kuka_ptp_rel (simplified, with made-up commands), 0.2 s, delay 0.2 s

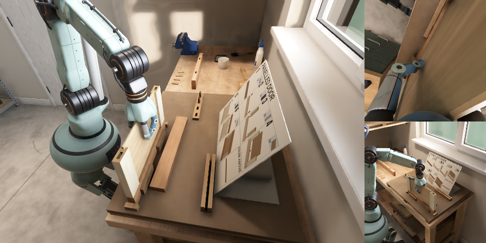R joints 30 -4 110 6 65 -30, 322 -179 166, 0 0 -100, 100 -3 0, 0, tips 0 -10 146, 6 5 144, -3 5 145. Torso joints 199. Base. Camera 552 -620 628, -18 74 -65, 98 19 -5

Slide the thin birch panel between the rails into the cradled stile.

PTP_REL {A1 -0.24, A2 0.02, A3 0.12, A4 -0.06, A5 -0.17, A6 0.24}
GRIP(43.4)
